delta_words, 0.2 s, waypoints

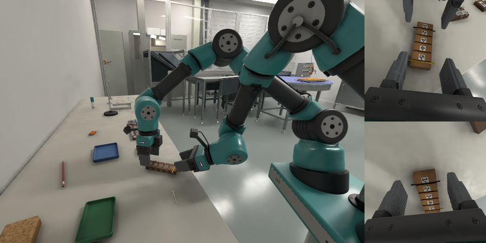R -119 353 554, 0 100 0, 26 0 96, 68. L 2 351 524, -88 42 24, 27 0 96, 56. Camera 396, 0 35 94, 100 -1 0

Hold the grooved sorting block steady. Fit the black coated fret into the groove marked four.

R left 3 down 12 near 1 tipaway 0 L left 10 down 14 near 2 tipaway 0 close 4
